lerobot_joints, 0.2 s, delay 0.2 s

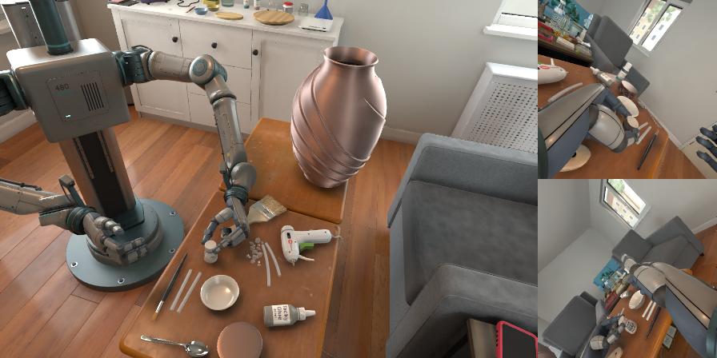R joints 97 46 64 100 -47 36 34, 679 -32 128, 41 91 -1, 91 -41 1, 0, tips 64 96 79, 24 89 109, 5 93 116, -13 87 111, -33 76 96. L joints 104 28 38 65 -111 34 111, 748 83 53, 17 -95 -26, -99 -17 0, 5, tips 16 -28 122, 16 -62 122, 7 -33 70, -8 -29 64, -17 -31 57. Torso joints 526. Camera 1169 -124 661, -57 49 -65, 62 78 5
{"right_j1.pos": 97.4, "right_j2.pos": 45.8, "right_j3.pos": 64.0, "right_j4.pos": 99.9, "right_j5.pos": -47.1, "right_j6.pos": 36.3, "right_j7.pos": 34.1, "right_grip.pos": 0, "right_thumb_x.pos": 64.3, "right_thumb_y.pos": 96.0, "right_thumb_z.pos": 79.4, "right_index_x.pos": 23.7, "right_index_y.pos": 88.8, "right_index_z.pos": 109.5, "right_middle_x.pos": 4.6, "right_middle_y.pos": 92.9, "right_middle_z.pos": 115.7, "right_ring_x.pos": -13.3, "right_ring_y.pos": 87.1, "right_ring_z.pos": 111.2, "right_little_x.pos": -33.1, "right_little_y.pos": 76.5, "right_little_z.pos": 95.9, "left_j1.pos": 103.6, "left_j2.pos": 28.4, "left_j3.pos": 37.8, "left_j4.pos": 65.2, "left_j5.pos": -111.4, "left_j6.pos": 34.0, "left_j7.pos": 111.3, "left_grip.pos": 5, "left_thumb_x.pos": 16.2, "left_thumb_y.pos": -27.6, "left_thumb_z.pos": 121.5, "left_index_x.pos": 15.7, "left_index_y.pos": -62.4, "left_index_z.pos": 122.2, "left_middle_x.pos": 6.8, "left_middle_y.pos": -32.7, "left_middle_z.pos": 70.0, "left_ring_x.pos": -7.7, "left_ring_y.pos": -28.8, "left_ring_z.pos": 64.1, "left_little_x.pos": -16.8, "left_little_y.pos": -31.0, "left_little_z.pos": 56.5, "t1.pos": 525.9}

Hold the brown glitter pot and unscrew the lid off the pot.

{"right_j1.pos": 97.4, "right_j2.pos": 45.9, "right_j3.pos": 64.0, "right_j4.pos": 99.9, "right_j5.pos": -47.1, "right_j6.pos": 36.3, "right_j7.pos": 34.2, "right_grip.pos": 0, "right_thumb_x.pos": 63.6, "right_thumb_y.pos": 96.6, "right_thumb_z.pos": 78.7, "right_index_x.pos": 23.8, "right_index_y.pos": 89.6, "right_index_z.pos": 110.0, "right_middle_x.pos": 4.6, "right_middle_y.pos": 93.0, "right_middle_z.pos": 115.6, "right_ring_x.pos": -13.5, "right_ring_y.pos": 87.6, "right_ring_z.pos": 111.0, "right_little_x.pos": -33.0, "right_little_y.pos": 77.2, "right_little_z.pos": 96.4, "left_j1.pos": 103.2, "left_j2.pos": 28.1, "left_j3.pos": 37.6, "left_j4.pos": 64.7, "left_j5.pos": -111.5, "left_j6.pos": 34.0, "left_j7.pos": 110.9, "left_grip.pos": 0, "left_thumb_x.pos": 16.4, "left_thumb_y.pos": -33.6, "left_thumb_z.pos": 119.9, "left_index_x.pos": 16.4, "left_index_y.pos": -57.0, "left_index_z.pos": 120.8, "left_middle_x.pos": 6.8, "left_middle_y.pos": -32.7, "left_middle_z.pos": 70.1, "left_ring_x.pos": -8.6, "left_ring_y.pos": -29.1, "left_ring_z.pos": 62.8, "left_little_x.pos": -16.0, "left_little_y.pos": -31.1, "left_little_z.pos": 57.3, "t1.pos": 526.0}
